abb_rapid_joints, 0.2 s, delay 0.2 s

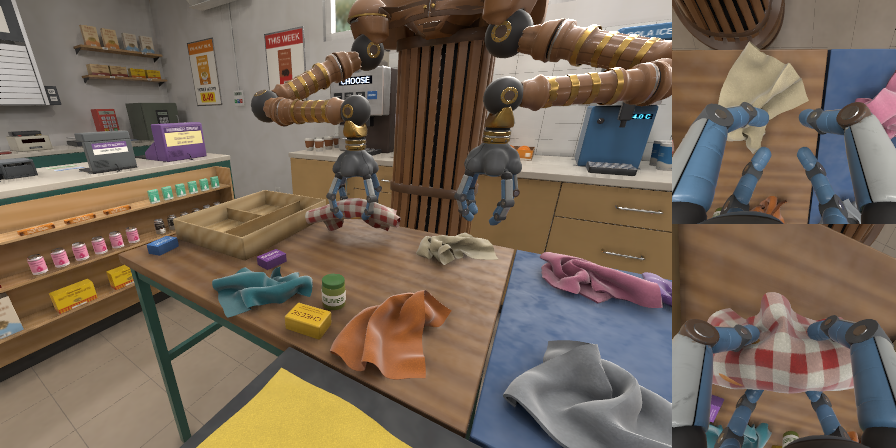R joints 38 67 -105 121 62 -90 21, 494 -49 103, 0 0 -100, 43 90 0, 91, tips 0 -55 179, 56 -3 179, -3 55 179, -57 3 179. L joints 78 75 -114 138 62 -86 19, 421 297 128, 0 0 -100, -71 71 0, 60, tips 0 40 179, 40 0 179, 0 -39 179, -40 0 179. Torso joints 435. Base. Camera 1256 401 391, -77 -53 -36, -56 83 -2
T_ROB_R: MoveAbsJ [38.0,66.6,-104.9,120.9,62.3,-90.2,21.5], vmax, fine, tool0;
T_ROB_R: g_MoveTo 90.6;
T_ROB_R: Set_thumb [0.0,-55.3,179.0];
T_ROB_R: Set_index [56.2,-3.1,179.0];
T_ROB_R: Set_middle [-2.7,54.9,178.7];
T_ROB_R: Set_ring [-57.1,3.4,178.6];
T_ROB_L: MoveAbsJ [77.9,74.6,-113.8,138.1,62.3,-86.3,19.2], vmax, fine, tool0;
T_ROB_L: g_MoveTo 59.7;
T_ROB_L: Set_thumb [0.0,40.0,179.0];
T_ROB_L: Set_index [39.9,0.0,178.8];
T_ROB_L: Set_middle [0.0,-39.3,178.9];
T_ROB_L: Set_ring [-39.8,0.2,179.4];
Set_torso [434.9];
Set_base [0.0,0.0,0.0];

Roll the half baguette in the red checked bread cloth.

T_ROB_R: MoveAbsJ [36.9,69.2,-106.0,120.6,63.9,-87.8,8.3], vmax, fine, tool0;
T_ROB_R: g_MoveTo 75.5;
T_ROB_R: Set_thumb [0.0,-48.3,177.5];
T_ROB_R: Set_index [46.8,0.0,177.3];
T_ROB_R: Set_middle [0.2,44.8,176.6];
T_ROB_R: Set_ring [-47.9,0.2,177.3];
T_ROB_L: g_MoveTo 59.4;
T_ROB_L: Set_thumb [0.0,39.4,179.0];
T_ROB_L: Set_index [40.0,0.0,178.8];
T_ROB_L: Set_middle [0.0,-39.0,178.9];
T_ROB_L: Set_ring [-39.1,0.2,179.3];
Set_base [-0.1,0.2,0.0];
